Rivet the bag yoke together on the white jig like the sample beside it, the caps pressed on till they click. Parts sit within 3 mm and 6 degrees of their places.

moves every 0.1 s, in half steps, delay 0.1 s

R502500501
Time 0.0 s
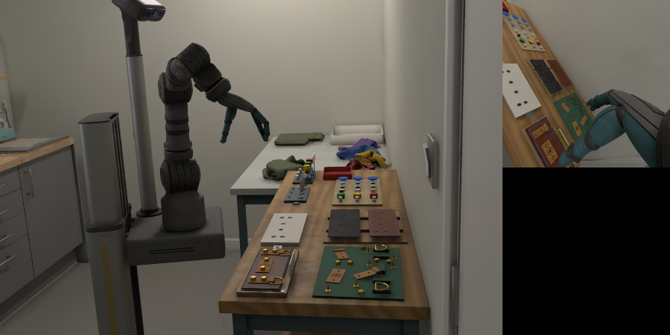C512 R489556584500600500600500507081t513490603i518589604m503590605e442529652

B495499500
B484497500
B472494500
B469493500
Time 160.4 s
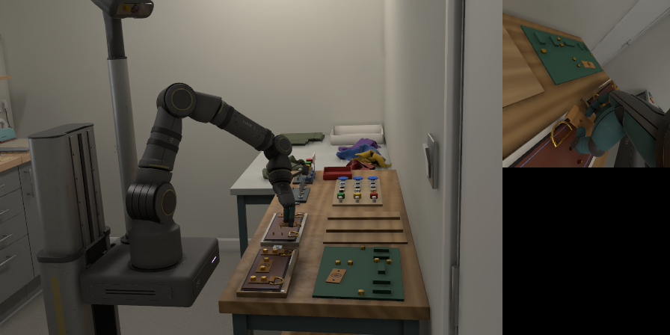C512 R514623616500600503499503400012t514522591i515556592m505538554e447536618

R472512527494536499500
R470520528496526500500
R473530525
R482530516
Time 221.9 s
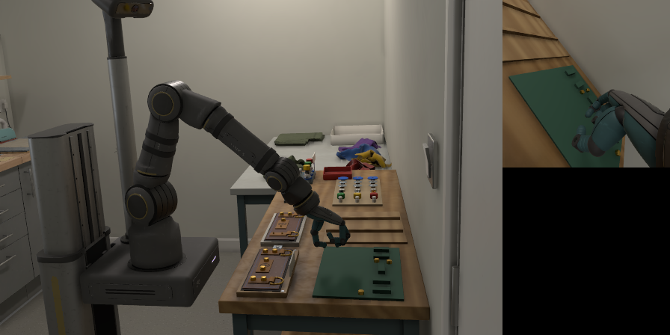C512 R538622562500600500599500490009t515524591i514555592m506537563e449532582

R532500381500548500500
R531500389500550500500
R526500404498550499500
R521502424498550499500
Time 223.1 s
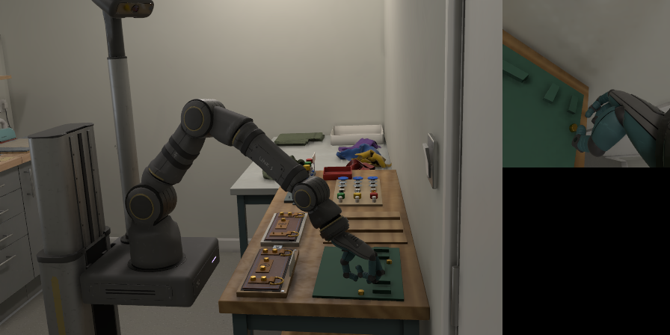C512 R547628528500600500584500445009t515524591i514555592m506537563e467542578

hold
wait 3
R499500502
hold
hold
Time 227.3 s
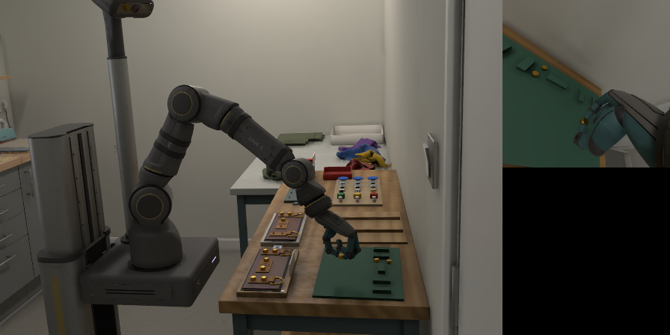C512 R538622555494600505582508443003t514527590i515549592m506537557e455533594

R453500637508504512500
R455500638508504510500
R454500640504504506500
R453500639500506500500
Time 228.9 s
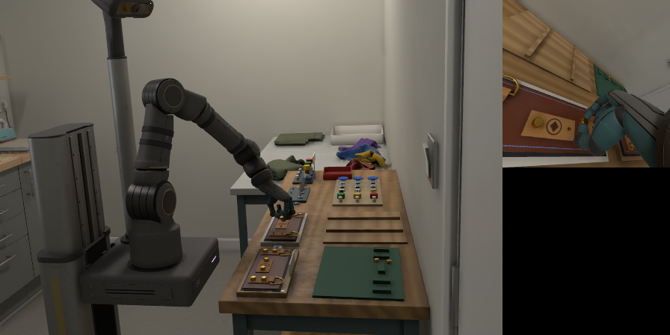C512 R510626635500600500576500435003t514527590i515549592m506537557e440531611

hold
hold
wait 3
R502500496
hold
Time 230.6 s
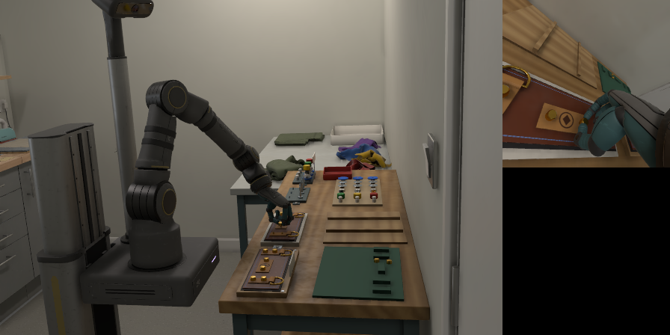C512 R510630636500600500576500435003t514527590i515549592m506537557e441532613

R502500495
hold
R499502497
hold
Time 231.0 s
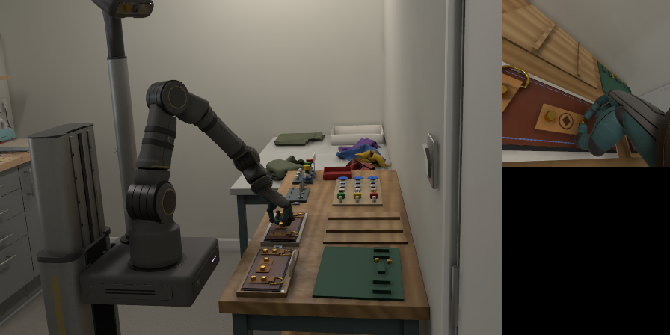C512 R510630635500600500576500435003t514527590i515549592m506537557e441532613

R500504500
hold
hold
hold
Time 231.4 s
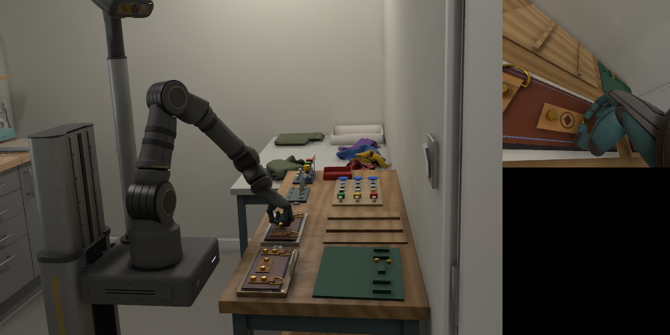C512 R510630636500600500576500435003t514527590i515549592m506537557e442533613

hold
Rt500501500
Rt500500501i500499500
Rt500499500i500501500
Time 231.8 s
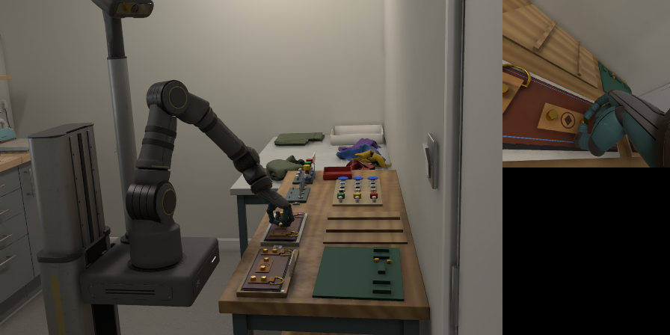C512 R510630636500600500576500435003t514527590i515549592m506537557e442533613

Rt500498500i500502500
Rt500497500i500503500
Rt500497500i500503500
Rt500499500i499503500m500500502
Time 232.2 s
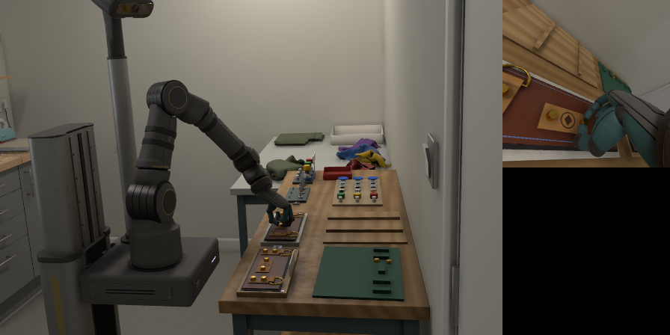C512 R510630636500600500576500435007t514525590i515552592m506537557e442533613

Rm500500504
Rm500500504
Ri500501500m500500503
Rm500500502
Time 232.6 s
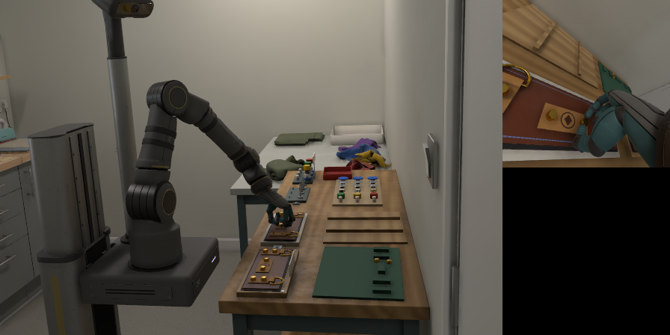C512 R510630636500600500576500435008t514524590i515554592m506536561e442533613

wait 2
R499494497
R499488497
R499482497
R501480498
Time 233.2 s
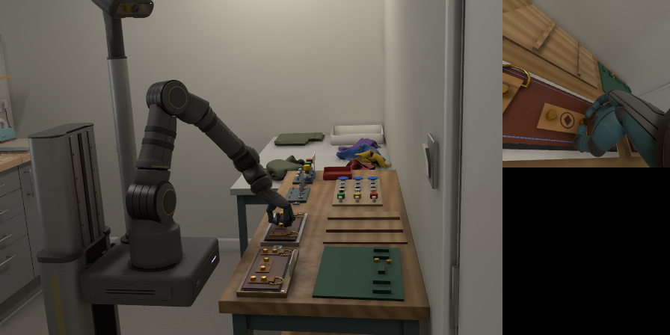C512 R510629635500600499576500435009t514524590i515555592m506536562e441532612

R500484500
hold
hold
Rt500503500i500497500
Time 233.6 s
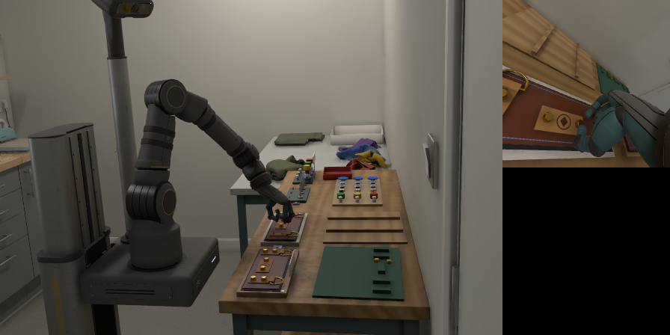C512 R510627636500600500576500435009t514524590i515555592m506536562e441532611

Rt500505500i500495500
Ri500495500
Ri501494500
Ri501495500
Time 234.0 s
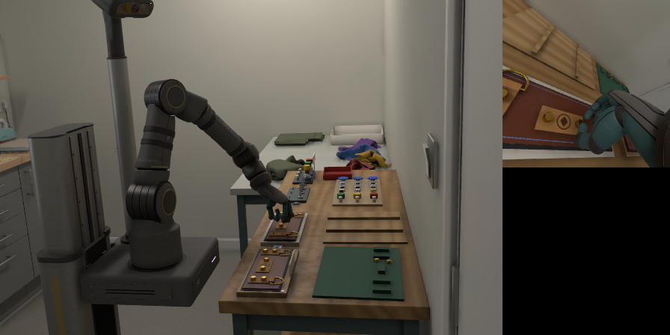C512 R510627636500600500576500435001t514529590i515549592m506536562e441532611

Ri501494500
Rt500502500i500495499
Rt500503500i500496499
R502500496t500504500
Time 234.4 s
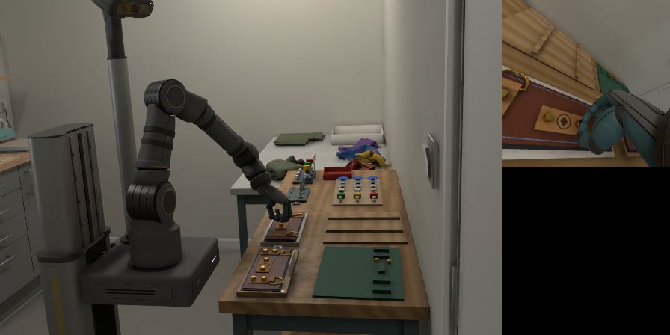C512 R510627636500600500576500435000t514531590i516543592m506536562e441532611

R502506496t500504500
R502512496t500504500
R501516498t500500499e500506515
R501520498t501502498i501497498m500500499
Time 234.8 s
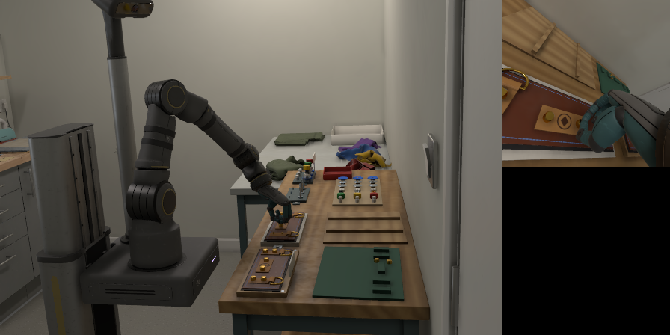C512 R510628635500600499576500435000t514533591i516543591m506536562e441532612

R500520500t502507496i502492496m500500498
R501524498t504519488i504483487m500500497
R499528497t506527478i506477477
R499530497t507528475i507476474m500500497
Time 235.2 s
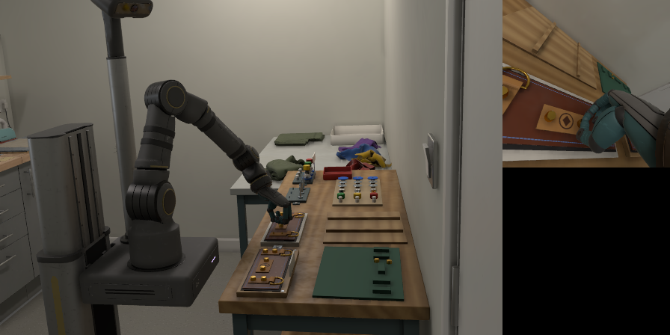C512 R510629635500600500576500435000t514534589i516542590m506536559e441532613

R499530497
Ri507475475m500500497
Rt506528477
Rm500500497
hold
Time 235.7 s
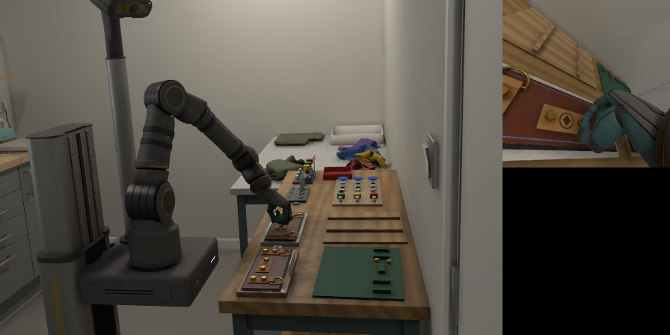C512 R510629636501600500576499435000t514535588i516542589m506537555e441532614

hold
R499526497m500501499
R499512497t506524481i506478480m500501500
R502496496t502511493i502491493m500500504
R507478490t500494502i499507501m500498507
R516462479t500489502i498513502m499499507
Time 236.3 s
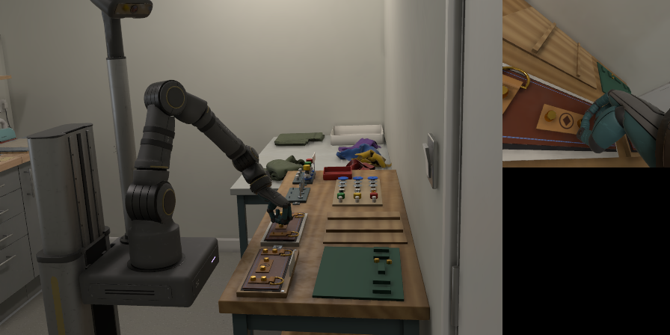C512 R510629635500600500576500435000t514535588i516542589m506537556e441532613

R533454462500494500500m499499503
R548460443500488500500m500500502
R563474430500478500500m500501501
R572484418500468500500m500501502
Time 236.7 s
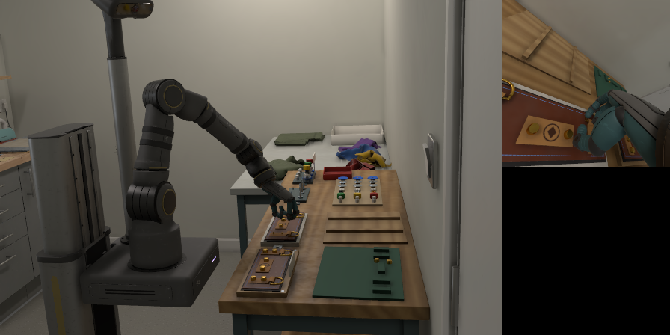C512 R515623630500600500578500437008t514524590i515555591m505536561e440531607

R581492409500464500500m500501501
R587496401501462498500
R591498396501464498500
R594500393501464498500
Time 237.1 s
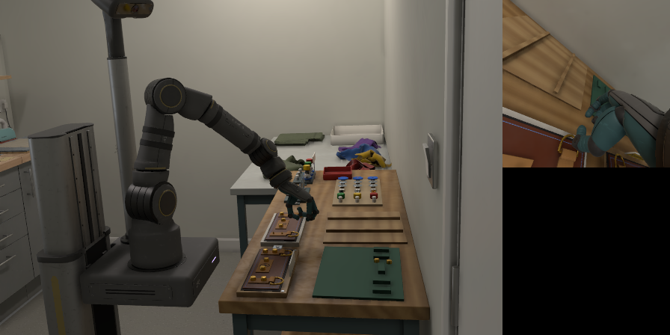C512 R526622618499600500587501451009t514524590i515555591m505537562e442530604

R594500393499466497500
R595498392499466497500
R595498392499464497500
R595498392499464497500
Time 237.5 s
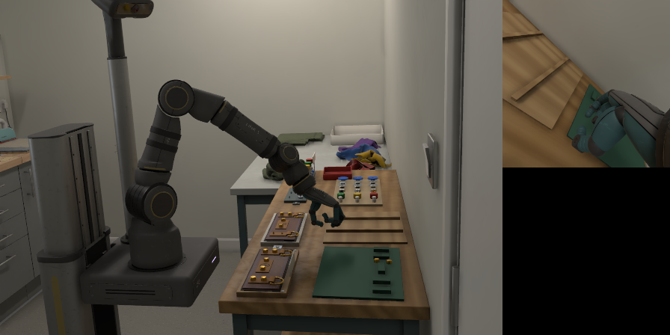C512 R543622600499600500596501471010t514524590i515555591m505537562e452533601

R596498390499464497500
R593500391500464500500
R585502400500462500500
R575504411500460500500
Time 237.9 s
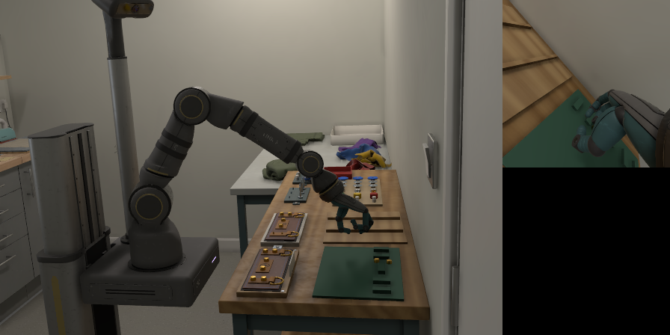C512 R558622584499600499599501490010t514524590i515555591m505537562e464538587

R567510420501468498500
R560520426501478498500
R545530444
R530534463
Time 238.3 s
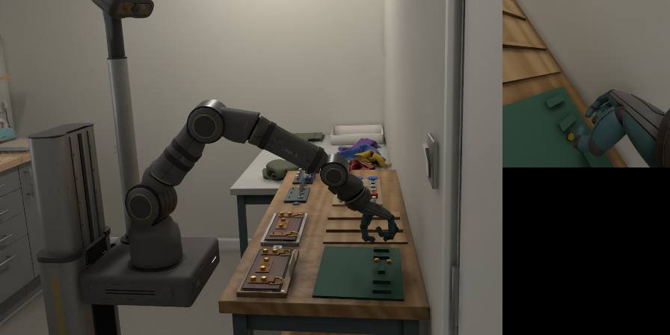C512 R567623572499600500600501506010t514524590i515555591m505537562e470545577

R515526481
hold
R502506496
hold
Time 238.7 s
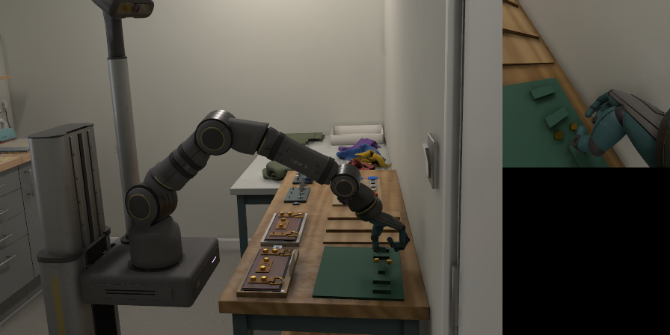C512 R571628568500600500600500508010t514524590i515555591m505537562e474550574

hold
hold
hold
R497500501
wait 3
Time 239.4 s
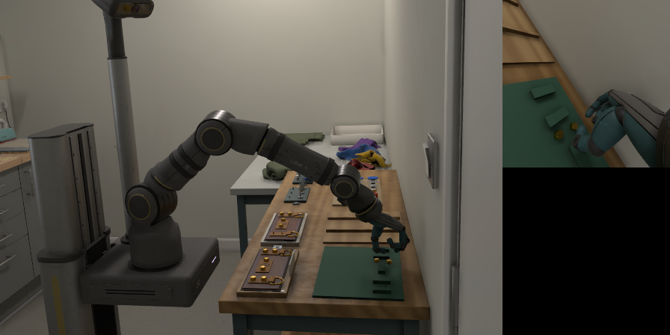C512 R571628568500600500600500508010t514524590i515555591m505537562e474550574

hold
R500510500
R500522500
R500530500
R500530500
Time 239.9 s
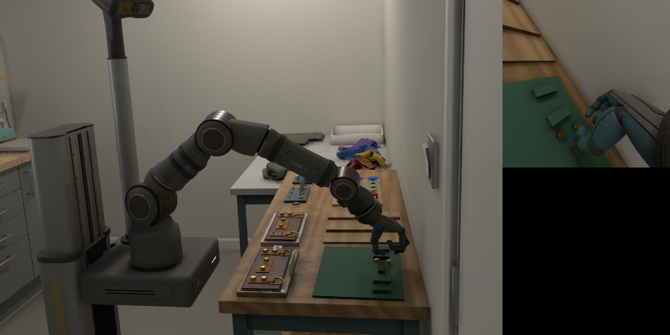C512 R571630568500600500600500508010t514524590i515555591m505537562e474550573

R500526500
R498520499
R500512500501500498500
hold
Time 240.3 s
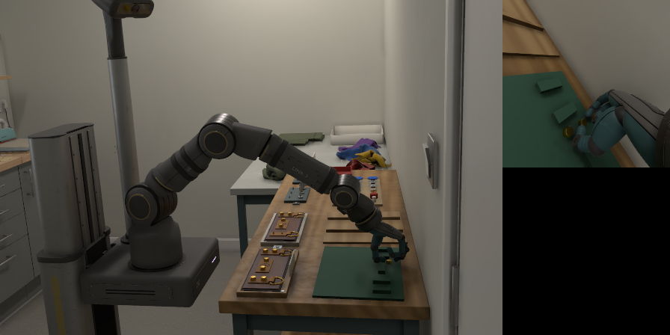C512 R571634568500600500600500508010t514524590i515555591m505537562e476552573

hold
Rt500503500i500497500
Rt500505500i500495500
R498500499
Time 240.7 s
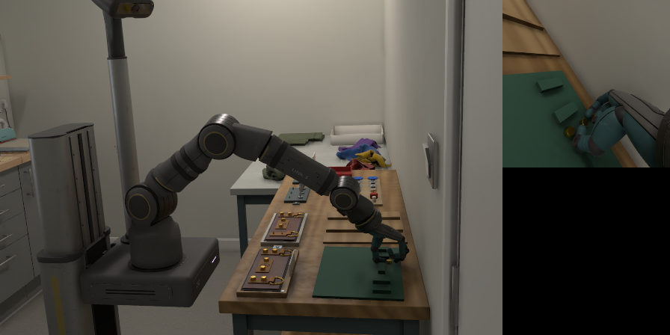C512 R571634568500600500600500508006t514526590i515553592m505537562e476552572

Ri500495500
Ri501495500
Rt500498499i500498499m500500499
Rt500499499m500500498
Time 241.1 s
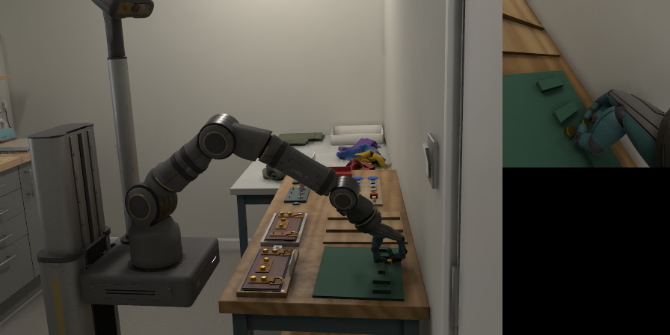C512 R571634568500600500600499508003t514527591i515549592m505537562e476552572

Rt500503499i500497499m500500497
Ri500498499
Rm500500497
hold
Rt501502499
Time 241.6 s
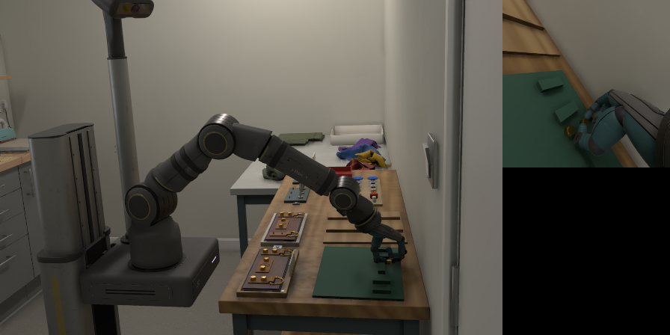C512 R571634568500600500600500508003t514528590i515549592m505537558e476552572

Ri501497499
R501498498
R501496498
R500484500
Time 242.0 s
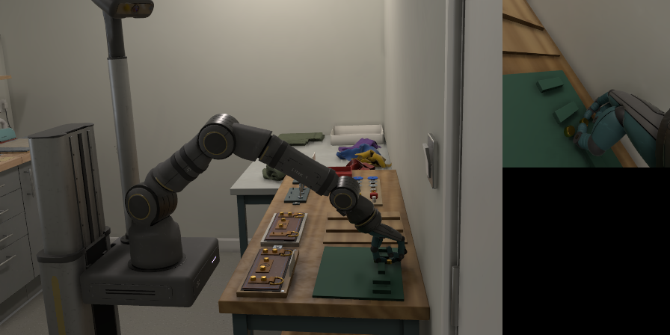C512 R571634568500600500600500508003t515527590i516549592m505537558e476552572

R496466505
R482446516
R461434533500498500500
R451440541500488500500
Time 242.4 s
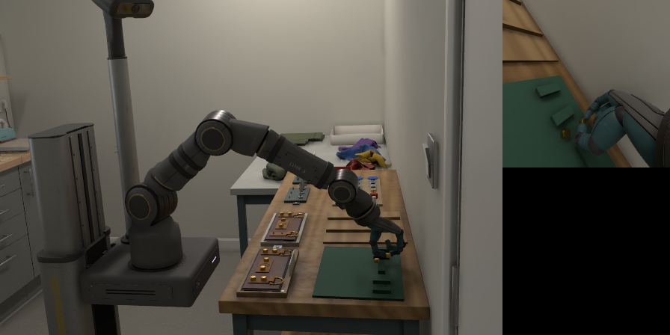C512 R569628570501600500600499508003t515527590i516549592m505537558e472548574

R451456541499474502500
R454476538499460502500
R453488540499454502500
R445494550500450500500
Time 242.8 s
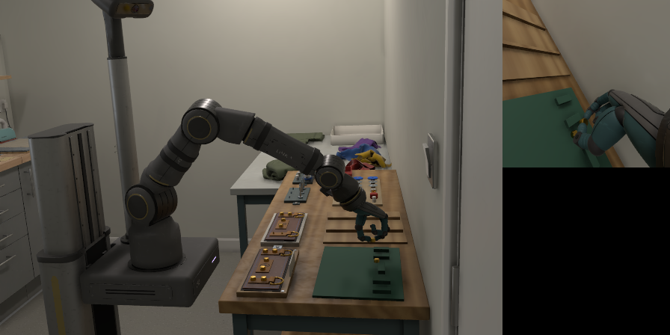C512 R561622577500600500597500525003t515527590i516549592m505537558e465543573

R434494558502450501500
R426498565502448501500
R420498569502450501500
R419500571500450500500
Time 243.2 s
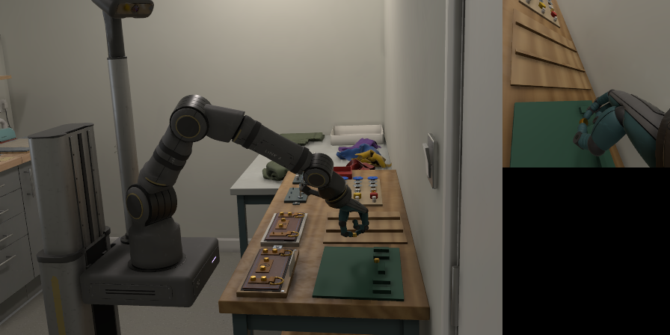C512 R552622585500600500588500547003t515527590i516549592m505537558e461540570

R419500571500450500500
R419500571499448502500
R420500569501450503500
R418500570501450503500
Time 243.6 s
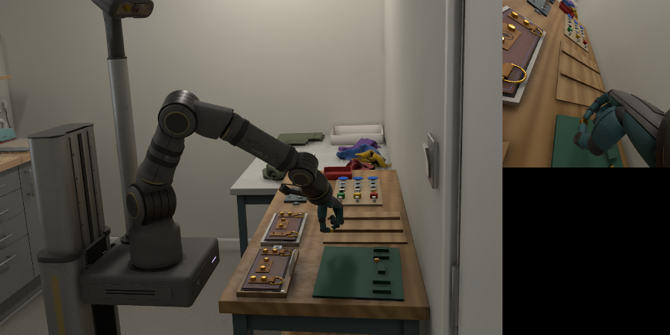C512 R537622598500600499569500572003t515527590i516549592m505537558e453537569

R419500571502450501500
R420500569502450501500
R427500564500450500500
R435502556500450500500
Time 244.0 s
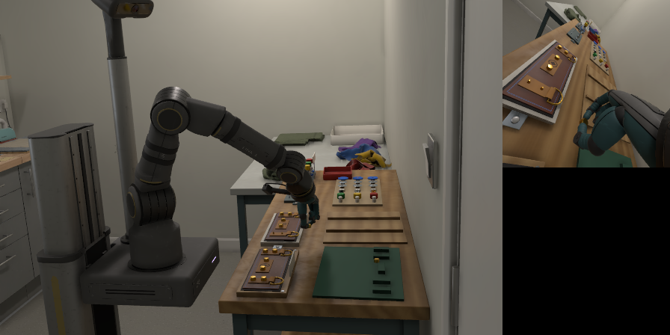C512 R526622608500600500550500586003t515527590i516549592m505537558e450535570

R446502546499450502500
R451506541501454503500
R449510545501464503500
R452518544502476501500
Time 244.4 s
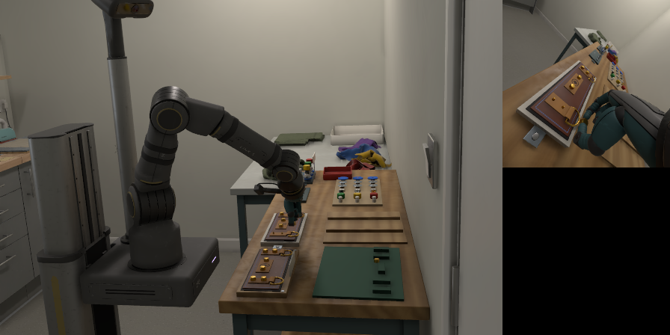C512 R516622616500600500524500597003t515527590i516549592m505537558e449535570

R459528536
R472528523
R486520511
hold
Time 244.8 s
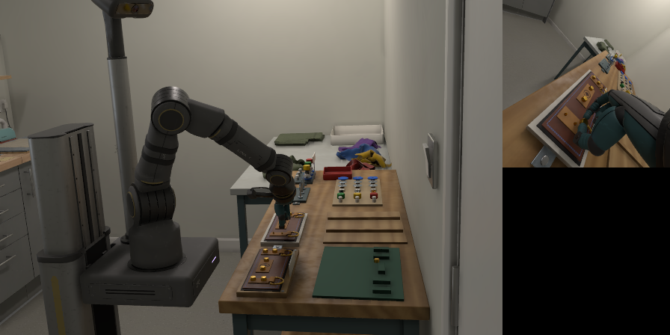C512 R511627621500600500518500598003t515527590i516549592m505537558e449535570

hold
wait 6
R503504499
R503508499498500499500
R503510497
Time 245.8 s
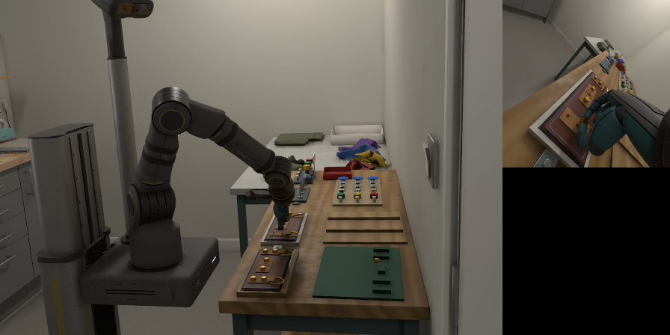C512 R510627622500600500519500598003t515527590i516549592m505537558e450536569

R501510498
R501510498
hold
R500504500
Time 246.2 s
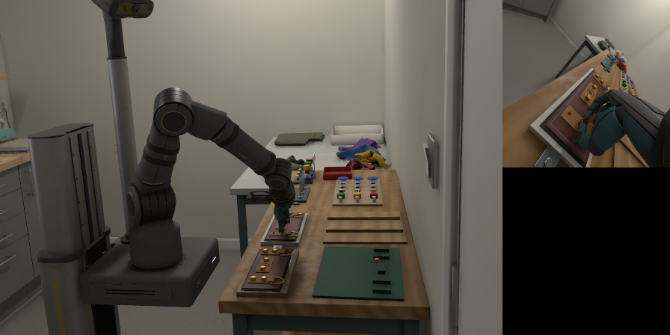C512 R511629621500600500518500598003t515527590i516549592m505537558e451536569

hold
R501502503
R501502503
hold
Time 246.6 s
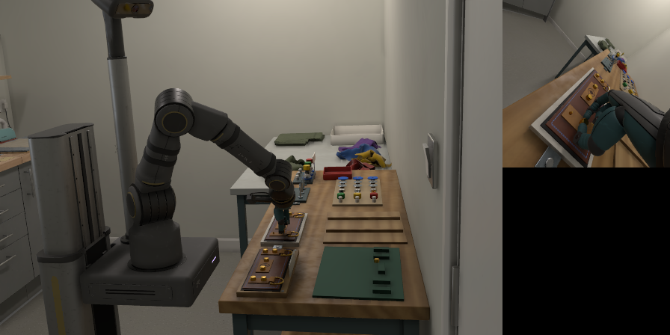C512 R511629622500600500519500598003t515527590i516549592m505537558e451536569

R500502500
R501502498
R500504496
hold
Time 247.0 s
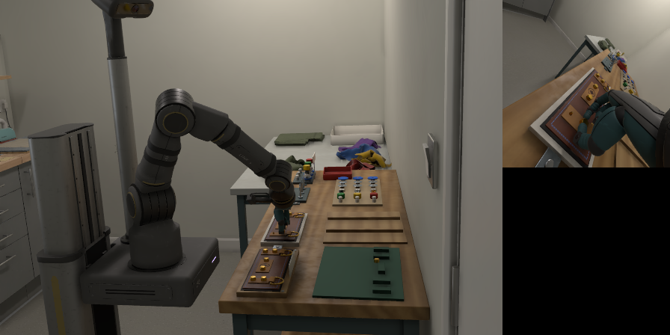C512 R511630622500600500519500598003t515527590i516549592m505537558e452537569

hold
hold
hold
Rt501501500i500499500
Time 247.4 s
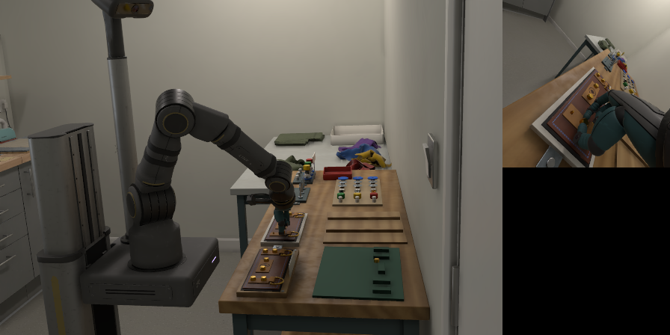C512 R511630621500600500519500598003t515527590i516549592m505537558e452537568

Rt499500500i500499500
Rt500499500i500501500
Rt500498500i500502500
Rt500497500i500503500
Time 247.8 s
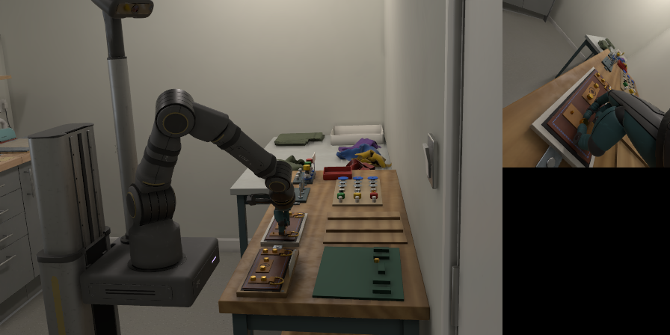C512 R511630621500600500519500598005t515526590i516550592m505537558e452537568

Rt500497500i500503500
Rt500498500i500504500m500500501
Rt499500500i499503500m500500503
Rt500501500m500500504
